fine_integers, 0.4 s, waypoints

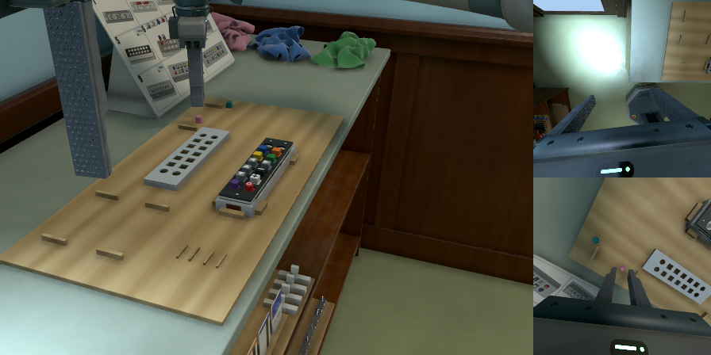R 687 -480 62, 0 0 -100, -26 97 1, 27. L 540 260 284, 0 0 -100, 0 -100 0, 128. Base. Camera 358 489 459, 16 -85 -50, -98 -19 1
68656,-47997,6186,4102,-31106,-82,2701,53978,25965,28352,-31398,-4,29,12800,0,0,0

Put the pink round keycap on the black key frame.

68739,-47890,2538,4104,-31131,-38,2701,53996,25982,28339,-31414,-6,33,12800,7,12,0
